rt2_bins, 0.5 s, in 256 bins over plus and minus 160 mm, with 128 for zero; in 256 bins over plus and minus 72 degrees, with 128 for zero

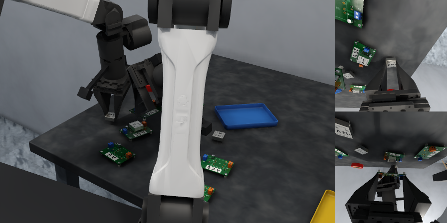R 438 -89 80, 25 73 -64, -94 34 1, 64. L 458 23 30, 20 3 -98, -12 99 0, 24. Camera -272 -418 520, 81 32 -49, 39 -92 4

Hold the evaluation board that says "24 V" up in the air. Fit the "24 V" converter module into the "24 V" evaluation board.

0 134 133 131 128 128 131 72 109 124 126 128 128 190 207
